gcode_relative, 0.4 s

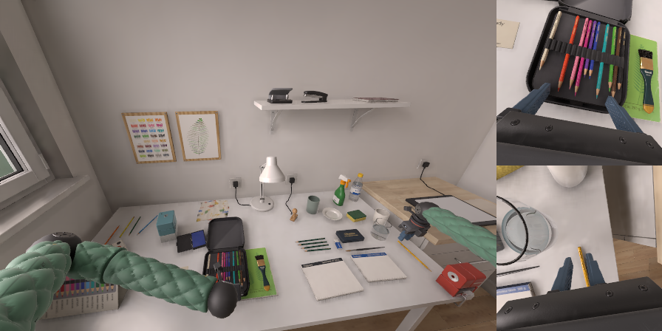R 925 -706 49, 16 4 -99, 26 -97 0, 26. L 544 156 51, 54 14 -83, 26 -97 0, 104. Base. Camera 152 9 791, 89 13 -43, 14 -99 0

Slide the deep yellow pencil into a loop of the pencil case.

T1 G91 G1 X-2.3 Y-1.7 Z-30.6 A0.3 B-0.3 C0.1 S25.7
